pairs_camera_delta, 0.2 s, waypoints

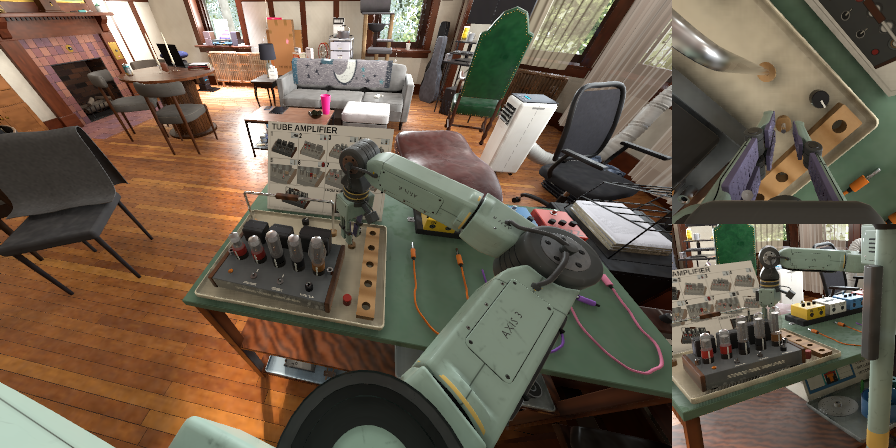R 46 28 665, -2 69 72, 85 -36 38, 22. Base. Camera 537, 0 -72 -69

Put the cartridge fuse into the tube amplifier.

position x=+0 y=+9 z=+8 rotation rx=+0.1 ry=+0.0 rz=+0.0 grip=-22 | base forward=+0 left=+0 turn_left=+0.0
